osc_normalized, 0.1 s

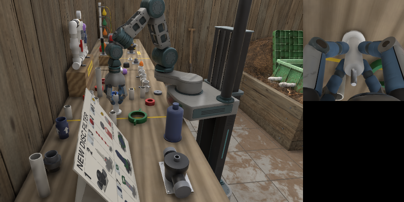R 458 -70 76, 0 0 -100, -73 68 0, 29, tips 0 -24 158, 25 0 158, 0 24 158, -23 0 158. Base. Camera 629 946 558, -31 -85 -43, -94 33 4

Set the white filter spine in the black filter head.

[-0.002, 0.007, 0.013, 0.000, -0.001, 0.004, 0.86, 0.000, 0.017, -0.007, -0.027, 0.000, -0.013, 0.000, -0.030, -0.013, 0.027, 0.000, -0.012, 0.000, 0.000, 0.000]
